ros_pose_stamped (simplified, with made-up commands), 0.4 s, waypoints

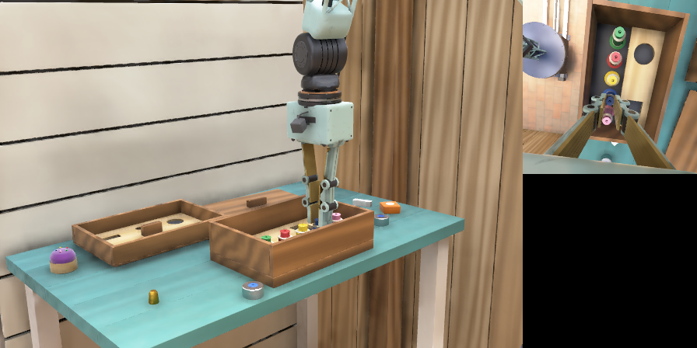R 329 -627 88, 0 0 -100, 66 -75 0, 19. Base. Camera 442 604 484, 1 -97 -24, -100 0 -2
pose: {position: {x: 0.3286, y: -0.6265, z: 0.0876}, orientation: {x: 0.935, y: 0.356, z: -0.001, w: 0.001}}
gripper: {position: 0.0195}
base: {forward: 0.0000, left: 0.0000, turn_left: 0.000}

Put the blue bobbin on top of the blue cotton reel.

pose: {position: {x: 0.3285, y: -0.6265, z: 0.0866}, orientation: {x: 0.935, y: 0.356, z: -0.001, w: 0.002}}
gripper: {position: 0.0597}
base: {forward: 0.0001, left: 0.0000, turn_left: 0.000}
